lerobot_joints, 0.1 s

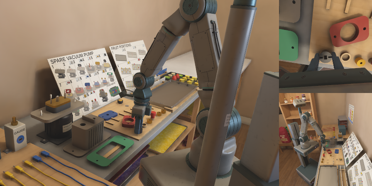R joints -12 18 9 136 -6 25 -23, 378 122 25, 0 1 -100, 76 -65 0, 36. Torso joints 448. Base. Camera -482 594 563, 82 -44 -35, -44 -89 9
{"j1.pos": -12.3, "j2.pos": 18.3, "j3.pos": 9.4, "j4.pos": 136.3, "j5.pos": -6.0, "j6.pos": 25.5, "j7.pos": -22.6, "grip.pos": 33, "t1.pos": 448.2, "forward.pos": 0.0, "left.pos": 0.0, "turn_left.pos": 0.0}

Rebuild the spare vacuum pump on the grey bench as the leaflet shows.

{"j1.pos": -12.3, "j2.pos": 15.7, "j3.pos": 11.2, "j4.pos": 134.0, "j5.pos": -5.3, "j6.pos": 30.4, "j7.pos": -24.6, "grip.pos": 0, "t1.pos": 448.3, "forward.pos": 0.1, "left.pos": 0.0, "turn_left.pos": 0.0}
